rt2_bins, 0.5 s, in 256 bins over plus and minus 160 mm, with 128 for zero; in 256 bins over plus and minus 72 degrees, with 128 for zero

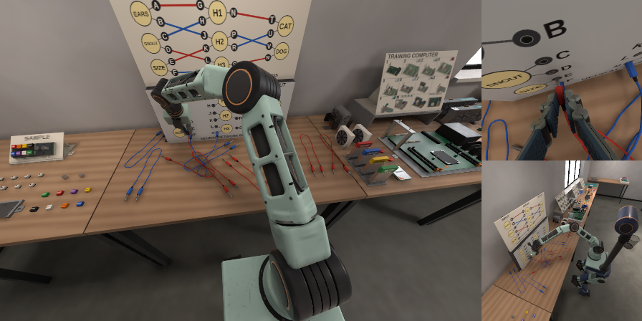R 675 305 105, 45 0 -89, -2 -100 -1, 13. Base. Head -7 47. Camera -2 125 593, 67 -9 -73, -13 -99 0

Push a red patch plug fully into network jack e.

0 144 128 128 128 127 128 255 128 128 128 128 128
